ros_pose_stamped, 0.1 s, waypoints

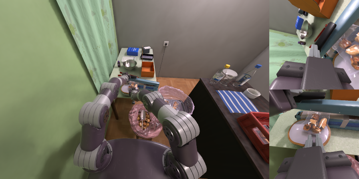R 625 78 807, 80 19 -57, 24 -97 0, 14. L 765 143 883, 89 -7 -46, -46 -22 -86, 0. Base. Head 5 48. Camera 18 6 1497, 67 6 -74, 9 -100 0
right_pose: {position: {x: 0.6252, y: 0.0775, z: 0.8066}, orientation: {x: -0.879, y: -0.104, z: -0.461, w: 0.056}}
right_gripper: {position: 0.0141}
left_pose: {position: {x: 0.7651, y: 0.1433, z: 0.8832}, orientation: {x: -0.657, y: 0.546, z: -0.424, w: 0.301}}
left_gripper: {position: 0.0000}
base: {forward: 0.0000, left: 0.0000, turn_left: 0.000}
head: {pan: 0.087, tilt: 0.838}

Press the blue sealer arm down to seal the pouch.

right_pose: {position: {x: 0.6261, y: 0.0780, z: 0.8062}, orientation: {x: -0.879, y: -0.104, z: -0.462, w: 0.057}}
left_pose: {position: {x: 0.7654, y: 0.1465, z: 0.8666}, orientation: {x: -0.663, y: 0.548, z: -0.415, w: 0.296}}
left_gripper: {position: 0.0033}
base: {forward: 0.0000, left: -0.0001, turn_left: 0.000}
head: {pan: 0.070, tilt: 0.827}
